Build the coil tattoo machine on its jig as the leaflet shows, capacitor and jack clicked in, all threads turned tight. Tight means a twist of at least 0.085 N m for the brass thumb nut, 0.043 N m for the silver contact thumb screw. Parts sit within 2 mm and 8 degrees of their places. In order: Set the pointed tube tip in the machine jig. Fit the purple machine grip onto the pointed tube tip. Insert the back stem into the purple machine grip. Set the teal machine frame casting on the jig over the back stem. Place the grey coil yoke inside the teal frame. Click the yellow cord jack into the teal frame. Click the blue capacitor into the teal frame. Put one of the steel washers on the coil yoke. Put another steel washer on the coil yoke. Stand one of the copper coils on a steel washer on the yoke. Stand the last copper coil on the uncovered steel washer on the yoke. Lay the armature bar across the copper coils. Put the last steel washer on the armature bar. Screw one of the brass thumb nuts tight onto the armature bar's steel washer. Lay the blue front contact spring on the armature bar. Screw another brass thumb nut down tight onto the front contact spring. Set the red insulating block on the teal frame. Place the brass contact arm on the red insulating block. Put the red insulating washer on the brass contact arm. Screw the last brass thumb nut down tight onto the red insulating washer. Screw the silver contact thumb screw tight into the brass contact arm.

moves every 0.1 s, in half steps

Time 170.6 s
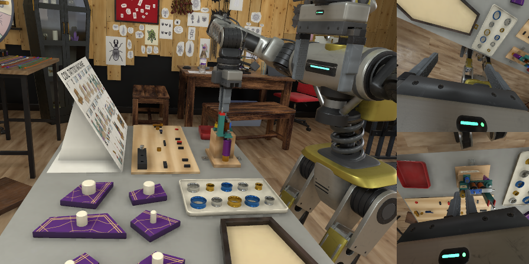C517 R524558496500600500535500406012e520495568 L554518392500600500466500594110e609490354

R500502500500606500500
R500502500500608500500e504486497
R500502500500608498500
R500502500500606498500
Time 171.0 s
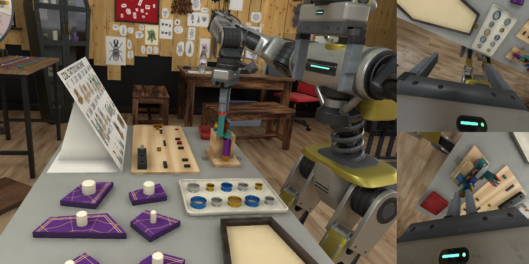C517 R524558496500600500449500414012e521493568 L554518392500600500466500594110e609489354

R500502500500598500500
R500502500500562500500e504488497
R500502500500524500500
hold
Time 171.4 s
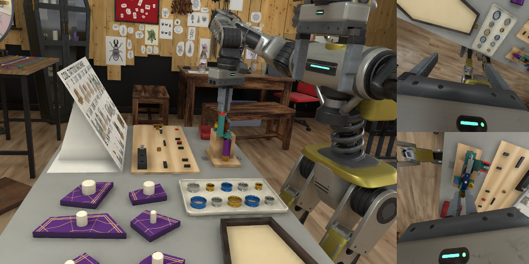C517 R524558496500600500420500440012e521491568 L554518392500600500466500594110e609489354

hold
R500500500500500500500
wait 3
R500500500500482500510
R500502500500462500506
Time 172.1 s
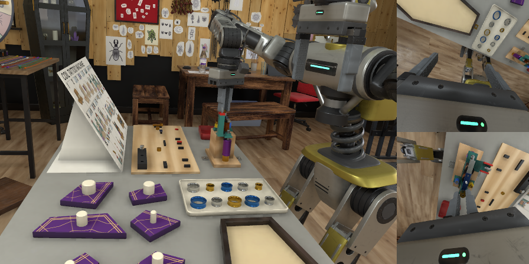C517 R524558496500600500426500433021e521491568 L554518392500600500466500594110e609489354

R500502500500432500500
R500500500500406500500
R500500500500392500500e498506500
R500500500500390500500
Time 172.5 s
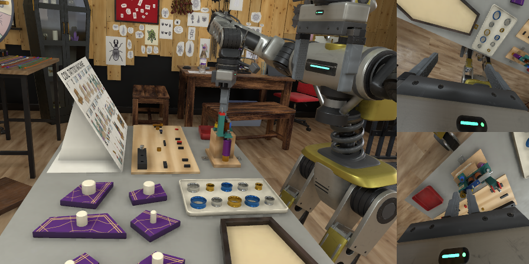C517 R524558496500600500486500401018e520493568 L554518392500600500466500594110e609489354

R500500500500390500500
R498500500500390500500
R500500500500390500500e496510501
R500500500500392500500
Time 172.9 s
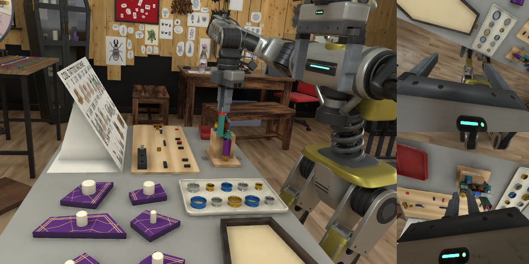C517 R524558496500600500562500422018e520495568 L554518392500600500466500594110e609489354

R500500500498392500500e500506502
R500500500498390500500
R500500500500390500500
R500500500500390500500
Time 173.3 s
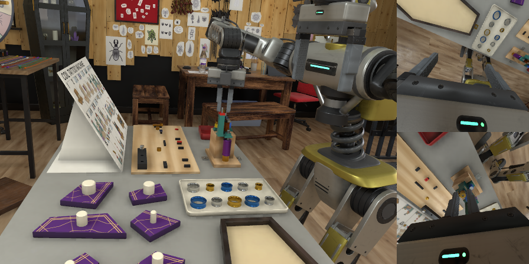C517 R524558496500600500600500492018e519498568 L554518392500600500466500594110e609489354

R500500500500390500500e498504500
R500500500500390500500
R500500500500390500500
R500500500500390500500
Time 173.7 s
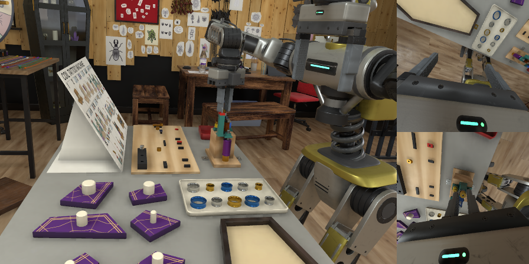C517 R524558496500600500574500567018e518499568 L554518392500600500466500594110e609489354

R500500500500392500500e500502502
R500500500500392500500
R500500500500390500500
R500500500500390500500
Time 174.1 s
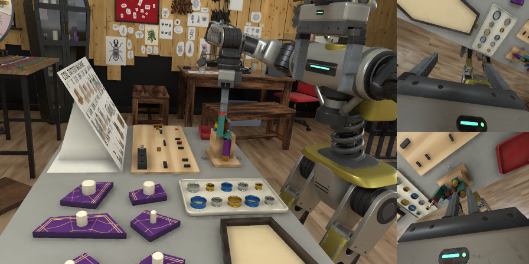C517 R524558496500600500502500600018e518501568 L554518392500600500466500594110e609490354

R500500500500390500500e498506500
R500500500500390500500
R500500500500390500500
R500500500500392500500e498508500
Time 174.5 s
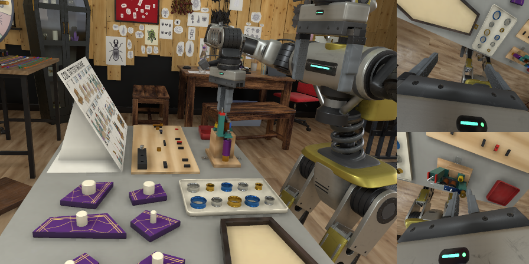C517 R524558496500600500436500577018e518503568 L554518392500600500466500594110e609489354

R500500500500392500500
R500500500500398500481
R500500500500436500500e500502500
R500500500500488500500
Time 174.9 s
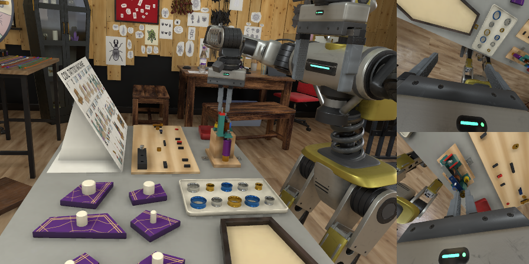C517 R524558496500600500402500520012e517504568 L554518392500600500466500594110e609489354

R500500500500546500500
R500500500500588500500
R500500500500608500500e502490500
R500500500500612500500
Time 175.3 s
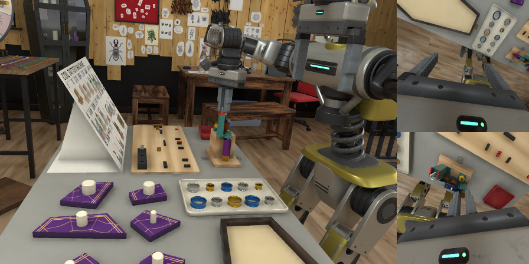C517 R524558496500600500434500575012e518503568 L554518392500600500466500594110e609489354

R500500500500612500500
R500500500500612500500e502490502
R500500500500612500500
R500500500500612500500
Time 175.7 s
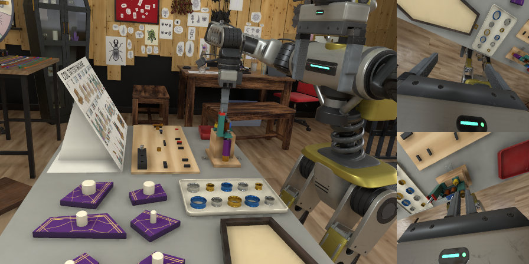C517 R524558496500600500511500599012e518501568 L554518392500600500466500594110e609489354

R500500500500614500500e504486499
R500500500500614500500
R500500500500612500500
R500500500500612500500
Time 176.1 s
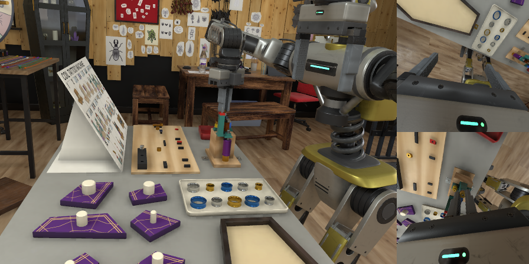C517 R524558496500600500575500567012e519499568 L554518392500600500466500594110e609490354

R500500500500612500500e502490500
R500500500500612500500
R500500500500612500500
R500500500500612500500e504488499
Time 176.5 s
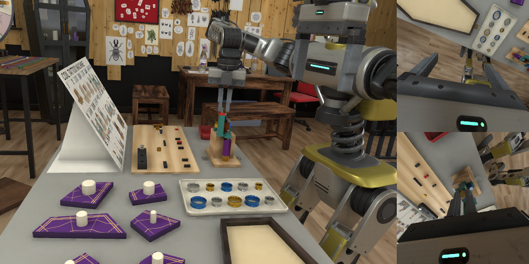C517 R524558496500600500598500479012e519498568 L554518392500600500466500594110e609489354

R500500500500612500500
R500500500500612500500
R500500500500612500500e504488499
R500500500500612500500
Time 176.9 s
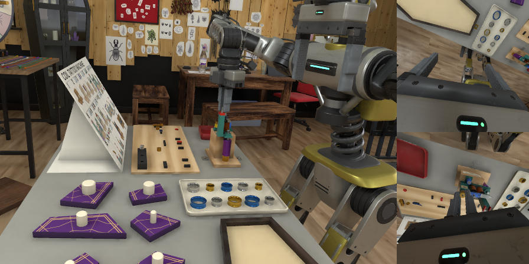C517 R524558496500600500550500414012e520495568 L554518392500600500466500594110e609490354

R500500500500612500500
R500500500500614500500
R500500500500614500500e504486497
R500500500500612500500
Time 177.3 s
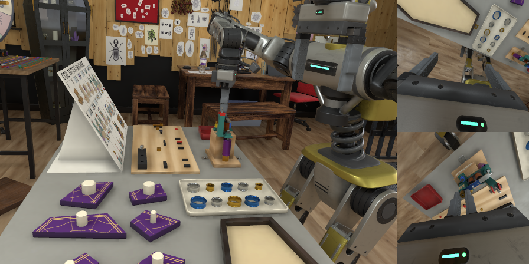C517 R524558496500600500479500402012e520493568 L554518392500600500466500594110e609489354

R500500500500612500500
R500500500500604500500e504488497
R500500500500566500500
R500500500500524500500
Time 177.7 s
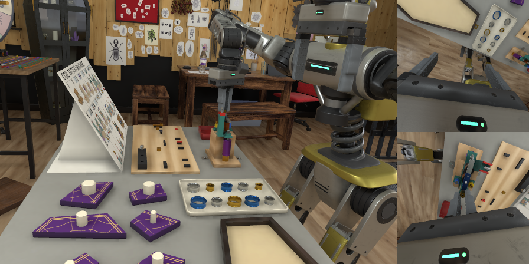C517 R524558496500600500421500439012e521491568 L554518392500600500466500594110e609489354

hold
hold
R500500500500484500510
R500500500500462500506
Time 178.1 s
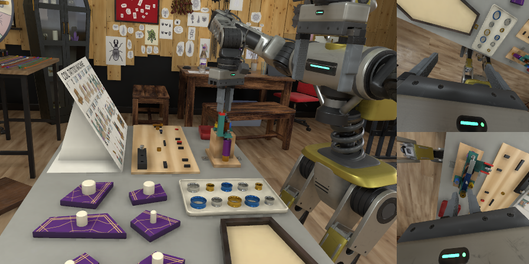C517 R524558496500600500423500436022e521491568 L554518392500600500466500594110e609489354

R500500500500432500500
R500500500500406500500e498508500
R498500500500394500500
R500500500500392500500
